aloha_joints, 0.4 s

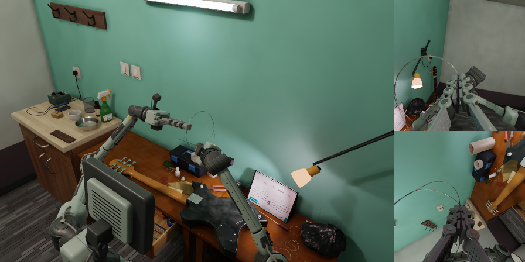R joints 91 31 -44 107 -104 72 148, 571 32 1166, 59 72 -36, -62 11 -78, 0. L joints 89 43 -39 93 -40 56 -7, 505 47 1285, 3 -100 8, -93 0 37, 0. Torso joints 236. Camera -167 -493 1788, 69 51 -52, 60 -80 3
[1.553, 0.756, -0.686, 1.620, -0.695, 0.970, -0.117, 0.00, 1.589, 0.541, -0.761, 1.873, -1.814, 1.253, 2.585, 0.00, 0.236]

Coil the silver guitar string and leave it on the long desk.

[1.553, 0.756, -0.686, 1.620, -0.695, 0.969, -0.117, 0.00, 1.253, 0.598, -0.724, 2.156, -2.400, 0.836, 2.640, 0.00, 0.236]
